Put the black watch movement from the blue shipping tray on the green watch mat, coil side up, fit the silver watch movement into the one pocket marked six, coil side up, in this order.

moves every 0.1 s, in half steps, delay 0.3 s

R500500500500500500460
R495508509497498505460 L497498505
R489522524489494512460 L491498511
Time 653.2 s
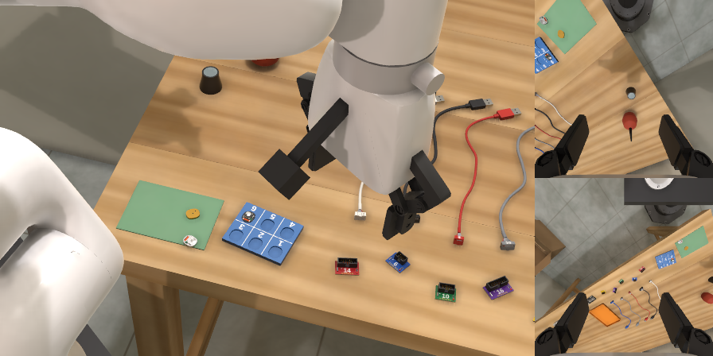C550 R524655375500600500437500578089e421615376 L480687478500600500437500578089e374612485

R481544549477488525460 L483494523
R471566571465482537460 L473494536
R464584588458478544477 L464490545
R460590592455476542500 L457488554
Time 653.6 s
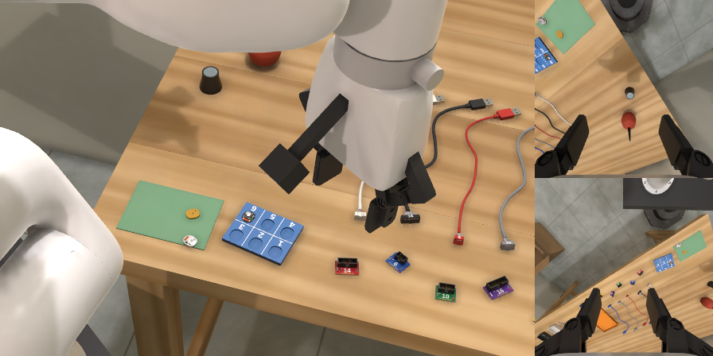C550 R523657377495600496435500576050e422614376 L479687479500600500437500578089e373612485

R465582582459480536500 L458490550
R471570569466484529500 L464492545
R477554556475488522500 L471494536
R479550549478488519500e638510461 L474492530
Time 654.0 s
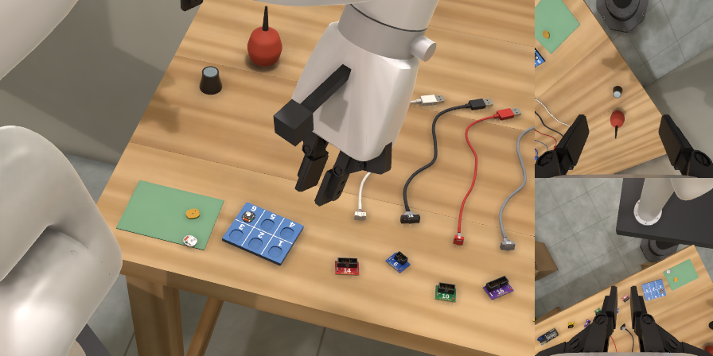C550 R516673393471590467425500566017e436610374 L472685488500600500437500578089e367610486

R480546543482488515500e601518502 L478494527
R485544536482492513500e556520541 L482496519
R486540530483492510500e530518556 L486496516
R486536530485492510500e522520560 L488496516
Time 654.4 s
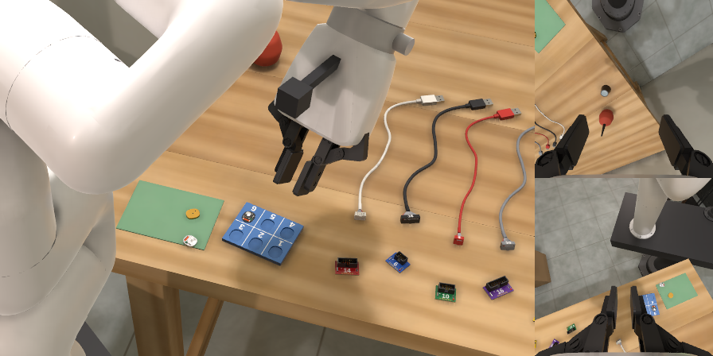C550 R512684404463578449420500560017e463608364 L466684495500600500437500578089e360608486

R483536535485490510500e520522560 L486496518
R480554547478490513500e530540585 L488494516
R472582562468486518500e539566620 L486498516
R464602574465484521500e537592638 L490498514
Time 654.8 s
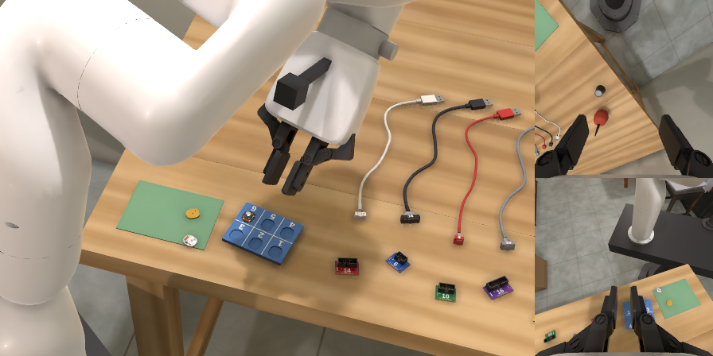C550 R509691410460568439417500555017e472612373 L463683499500600500437500578089e358608486

R467608569466484519500e528606631
R473598554477490511500e516592601
R479586537489494506500e505566564
R491560519e500536532 L500500500
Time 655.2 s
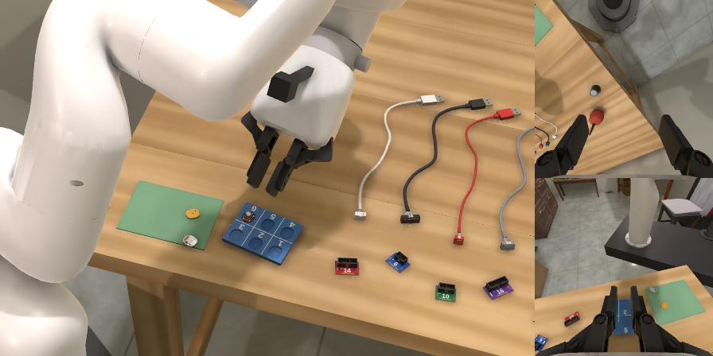C550 R504707422458550424412500548017e478624393 L461682501500600500437500578089e356607486

R495542509
R498522502
R500508502
hold
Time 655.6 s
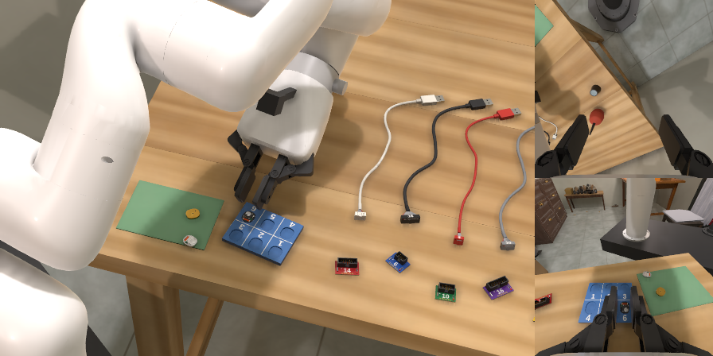C550 R501722429459542419411500545017e480638408 L461682501500600500437500578089e356607486

hold
hold
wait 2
R500502500
R500506498
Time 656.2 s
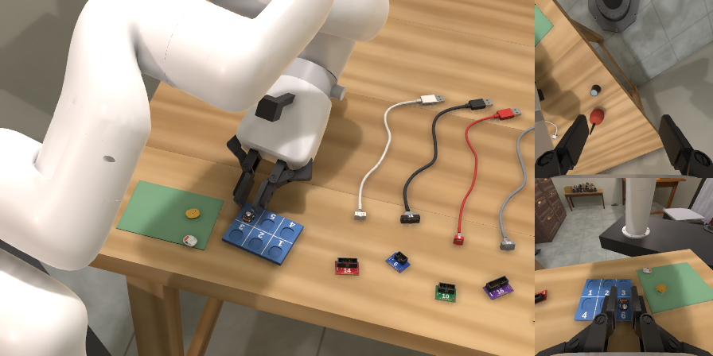C550 R501724429459542419411500545017e481639409 L461682501500600500437500578089e356607486

R500508498e491504507
R500510498e487504512
R500510500e487506512
R502508500e491504509
R502506500e491504507
R500504500e489504508
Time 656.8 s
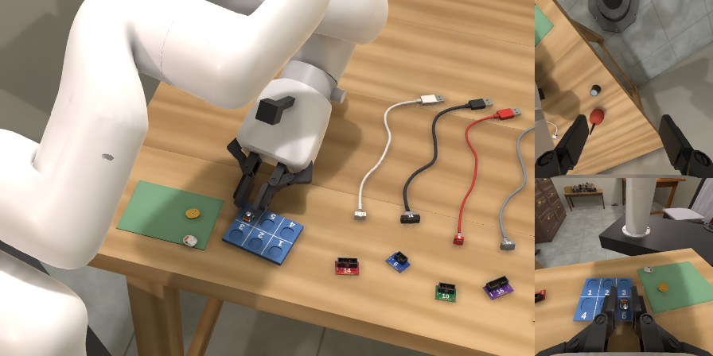C550 R501725429459542419411500545017e479639410 L461682501500600500437500578089e356607486

R500506500e489504508
Re489504508
R498506500
R500500500
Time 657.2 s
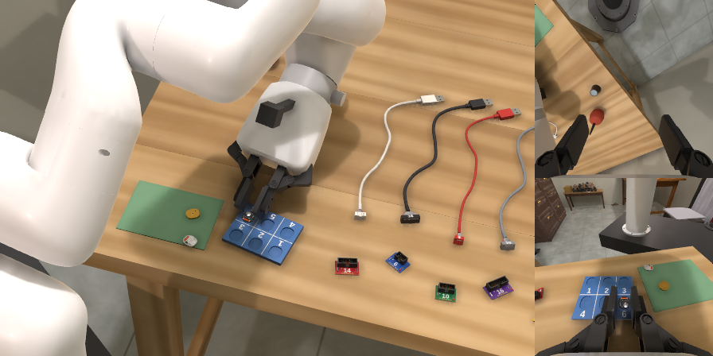C550 R501726429459542419411500545017e477640412 L461682501500600500437500578089e356607486

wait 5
R500504500
R500510500
R500514500
R500516500e491508509
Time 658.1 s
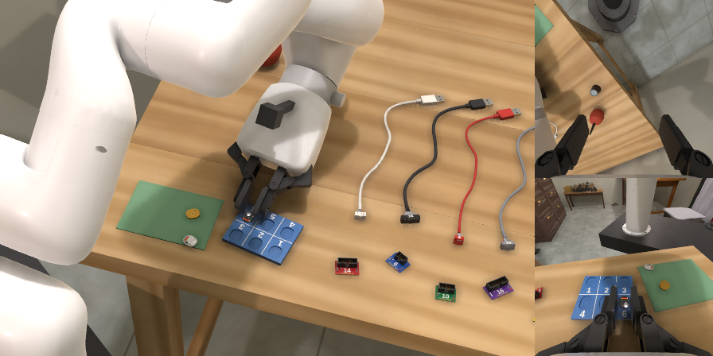C550 R501727429459542419411500545017e476641413 L461682501500600500437500578089e356607486

hold
hold
hold
hold
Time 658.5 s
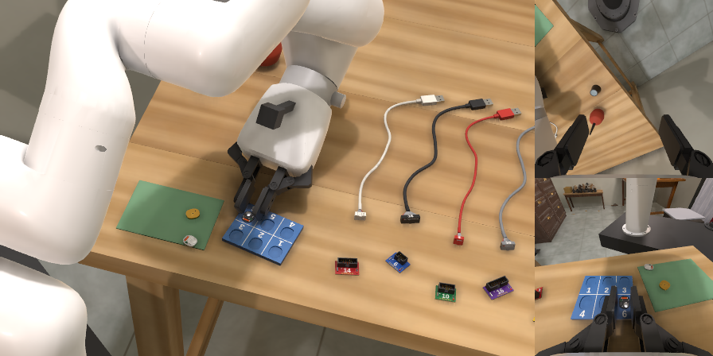C550 R501727429459542419411500545017e476641413 L461682501500600500437500578089e356607486

R498516500
R498518500
hold
hold
R498518500502500500493
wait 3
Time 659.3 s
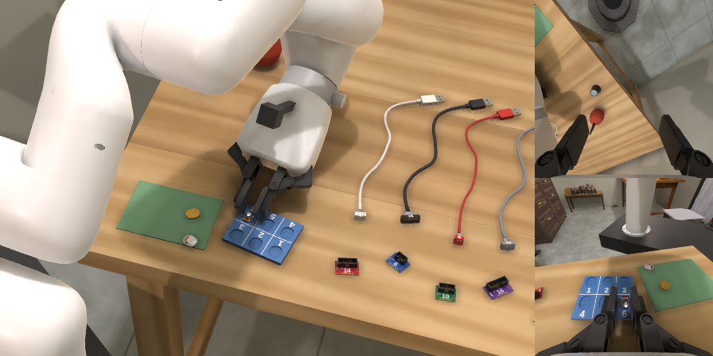C550 R501727429459541419411501545017e475642414 L461682501500600500437500578089e356607486

hold
R500518498504498499494
R500518498504498499504
hold
hold
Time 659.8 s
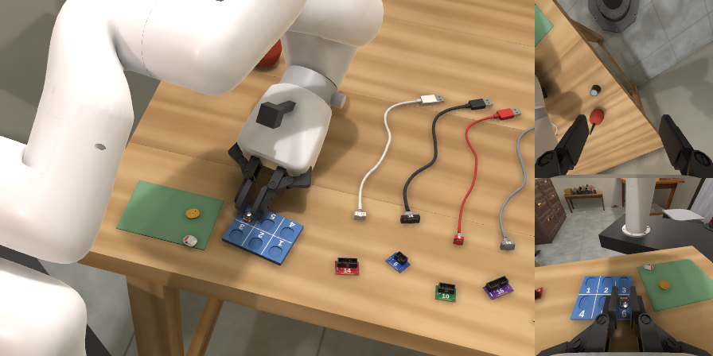C550 R501727429459541419411501545015e475642414 L461682501500600500437500578089e356607486

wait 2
R500512498
R500506498
R500500498502500498500
R500496500
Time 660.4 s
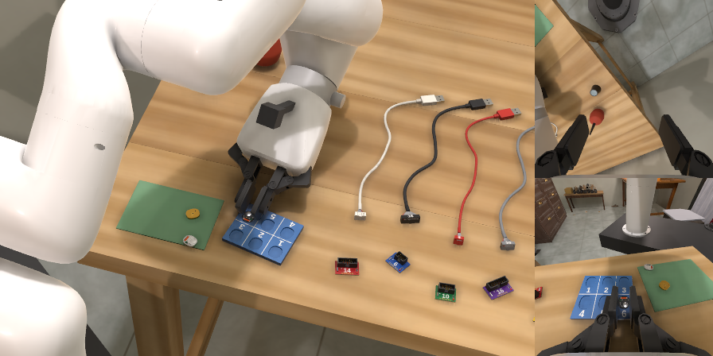C550 R501727429459541419411500545014e475642414 L461682501500600500437500578089e356607486

R500490500
R500486500
hold
R500496500
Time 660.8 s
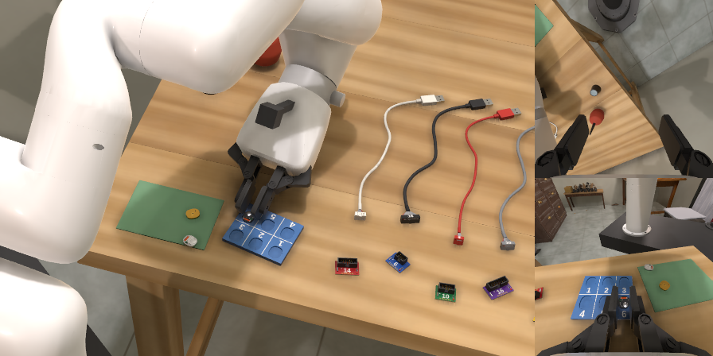C550 R501726429459542419411501545014e475641413 L461682501500600500437500578089e356607486

hold
hold
R488488498500502500500
R471478496500506500500
R444476491500510500500e468464486
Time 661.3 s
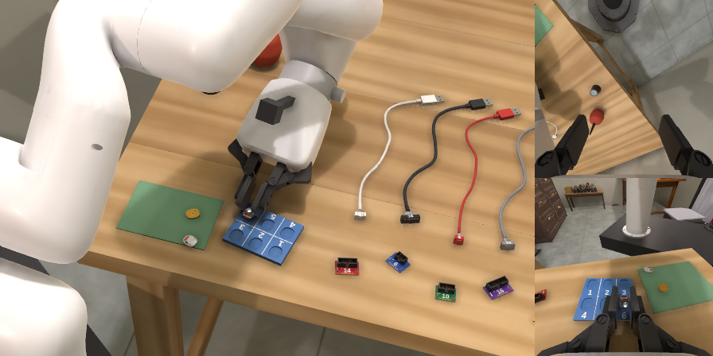C550 R501725429460542419411501545014e474640413 L461682501500600500437500578089e356607486

R424484488500514500500e450462489
R411496484500516502500e440466492
R415502485500516500500e442470492
R430514487500512500500e457480494
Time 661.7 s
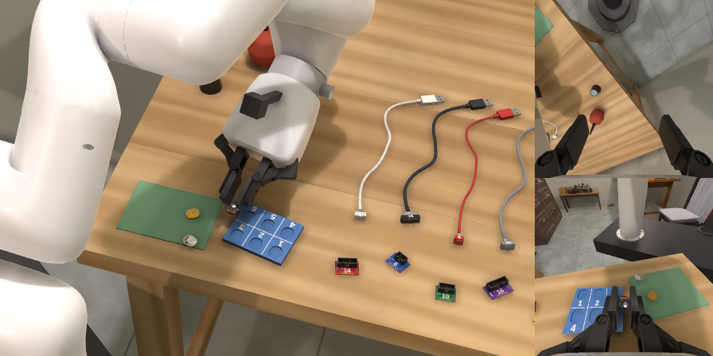C550 R494721428456542421413501549014e472636411 L461682501500600500437500578089e356607486

R444520491500508500500
R469522496
R485518496
R494512501
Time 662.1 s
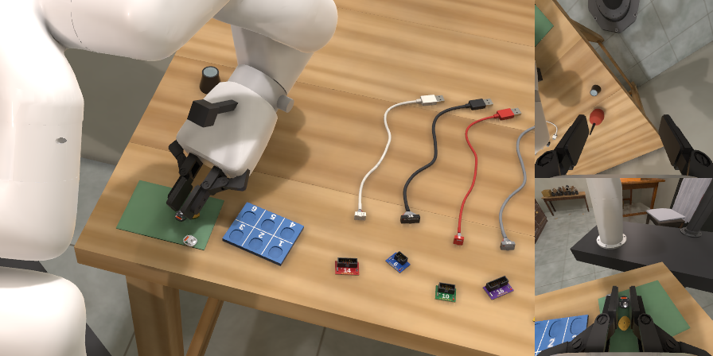C550 R478723425449542425417500556014e461631410 L461682501500600500437500578089e356607486

hold
hold
hold
hold
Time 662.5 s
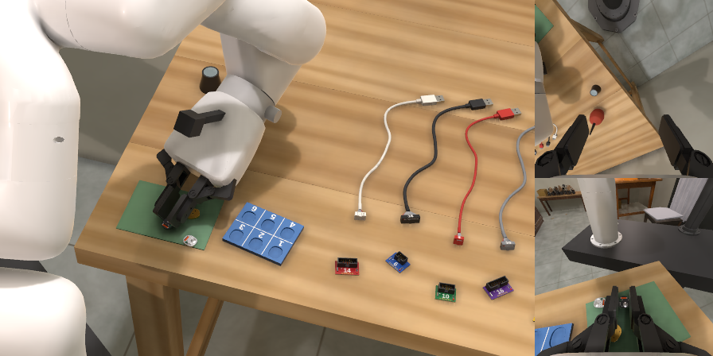C550 R475726425448542426418500558014e460631410 L461682501500600500437500578089e356607486

R502502500
R502504500
R500506500
R500508500
hold
R500506500e491504505
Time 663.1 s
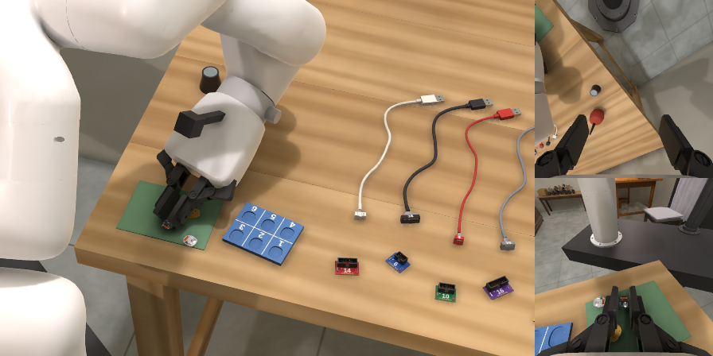C550 R475726425448542426418500557014e460631410 L461682501500600500437500578089e356607486

R500506500e487506508
Re485506508
R500500500e502498498
hold
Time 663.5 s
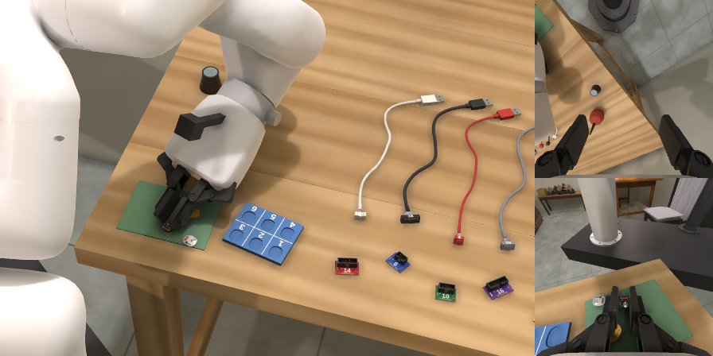C550 R475727425448542426418500558014e460631411 L461682501500600500437500578089e356607486

hold
hold
hold
hold
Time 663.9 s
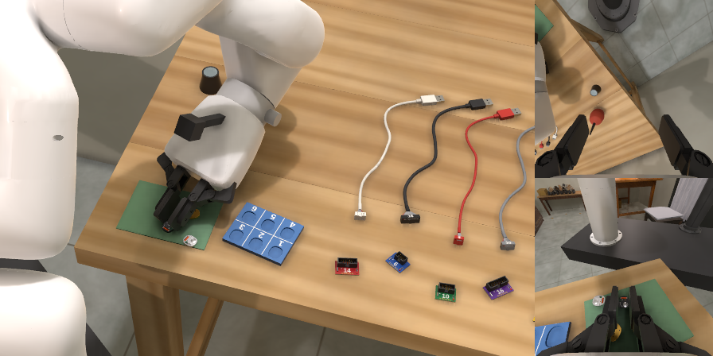C550 R475727425448542426418500557014e459632411 L461682501500600500437500578089e356607486

R500500500500500500510
R500500500500500500505
hold
hold
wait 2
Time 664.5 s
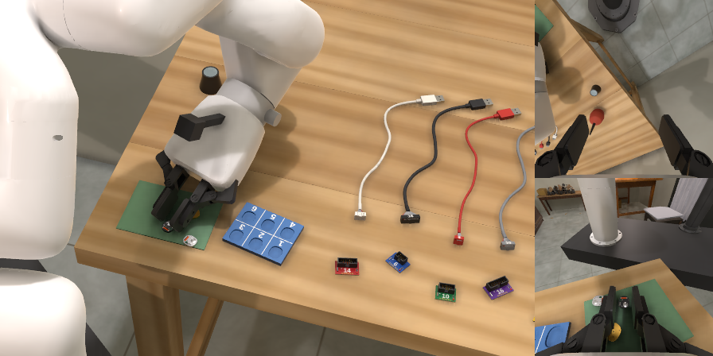C550 R475727425448542426418500557024e459632411 L461682501500600500437500578089e356607486

R500496500500500500503
R500490500
R502482498506500497500
R505478493511500492500
R512478484518500487500
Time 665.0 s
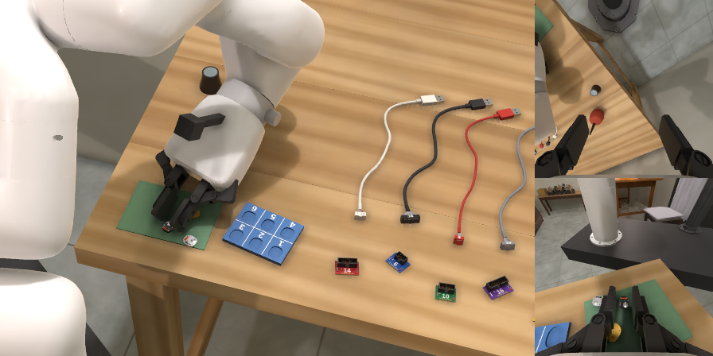C550 R475727425448542426418500557022e459632411 L461682501500600500437500578089e356607486

R517482479522500483500
R519490477526500482500
R519496477528500480500
R517502479524500483500e485460437
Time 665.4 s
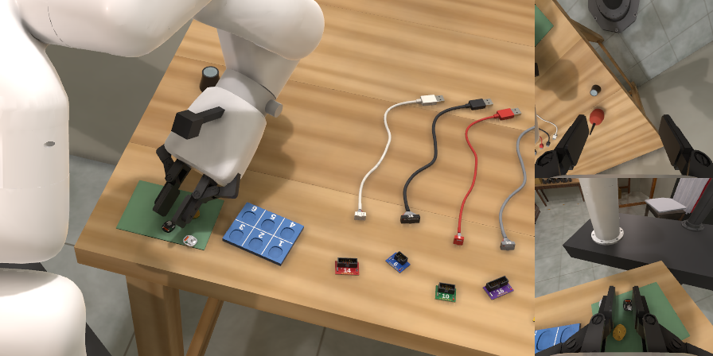C550 R477723423451551430418500558022e458626406 L461682501500600500437500578089e356607486

R514506484518500487500e484472454
R509512491511498492500
R507512493505500495500
R502508498
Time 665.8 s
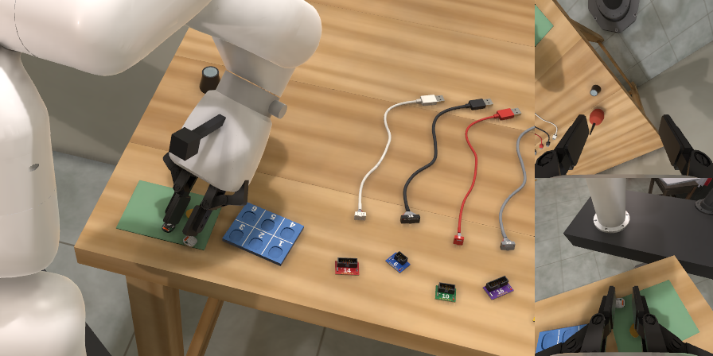C550 R480723419457567439418500558022e455616392 L461682501500600500437500578089e356607486

R500504500
hold
hold
R500500500
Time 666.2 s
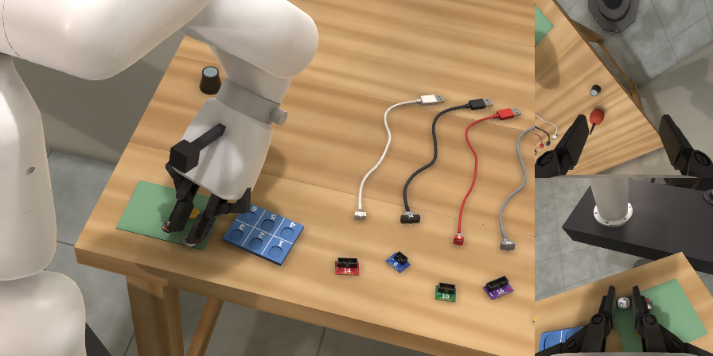C550 R481724417459570442418500558022e454614389 L461682501500600500437500578089e356607486

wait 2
R500502500502498500500
R500506500502496500500
R500510500
R500512500500496500500
R502512498
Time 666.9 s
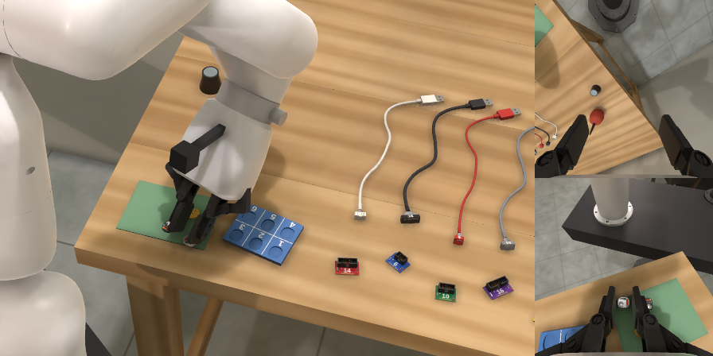C550 R481725417460571442418500557022e454614389 L461682501500600500437500578089e356607486

R502508500
R500506500
R500506500
R500506500
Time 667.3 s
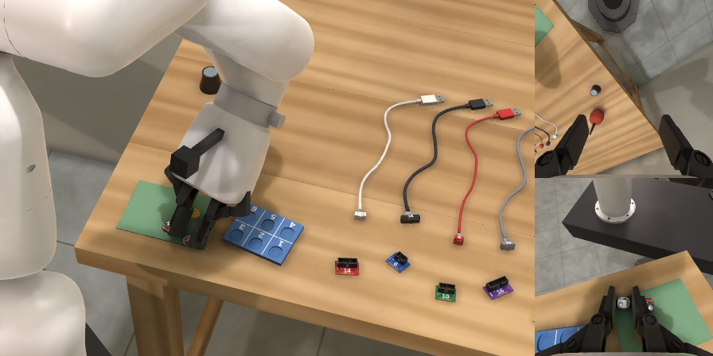C550 R481727417461571441417500555022e454615390 L461682501500600500437500578089e356607486

R500500500
hold
hold
hold
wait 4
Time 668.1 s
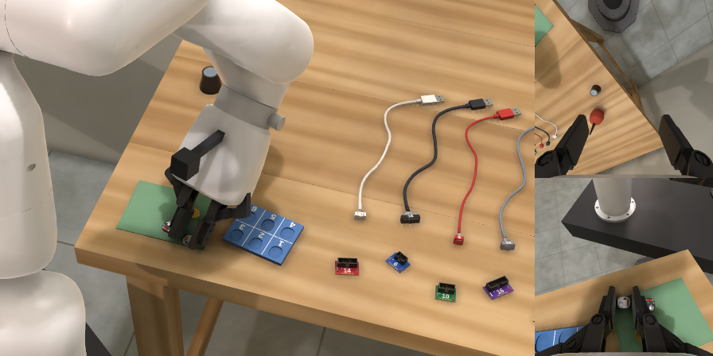C550 R481727417461571441417500555022e454615391 L461682501500600500437500578089e356607486

R500498500
hold
hold
hold
R500500500500500500494
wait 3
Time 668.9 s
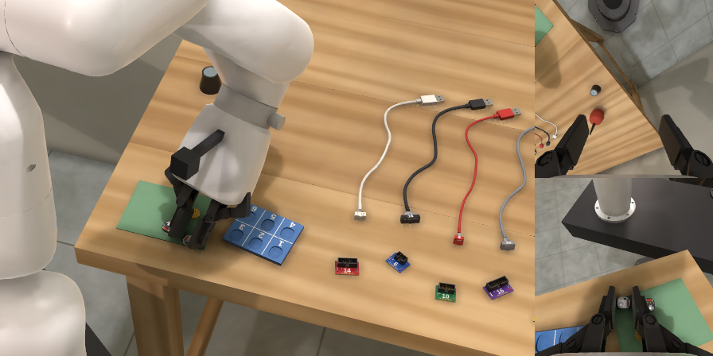C550 R481727417461571441417500555022e454615391 L461682501500600500437500578089e356607486

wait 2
R500498500
R500494500
R500488500
R500484500
hold
